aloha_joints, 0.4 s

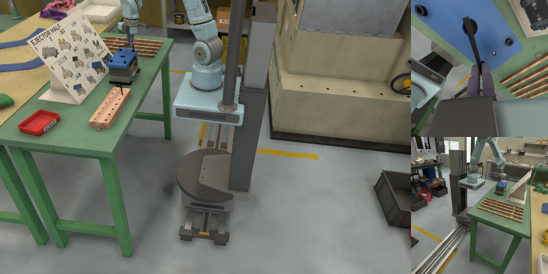R joints 30 20 16 122 -7 42 -87, 462 -93 981, 9 12 -99, 85 -53 1, 5. Torso joints 515. Base. Camera -91 1323 1597, 8 -77 -63, -99 -14 4
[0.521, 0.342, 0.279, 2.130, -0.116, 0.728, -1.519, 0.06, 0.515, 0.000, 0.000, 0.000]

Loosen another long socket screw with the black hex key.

[0.382, 0.357, 0.199, 2.099, -0.312, 0.800, -1.393, 0.00, 0.515, 0.000, 0.000, 0.000]
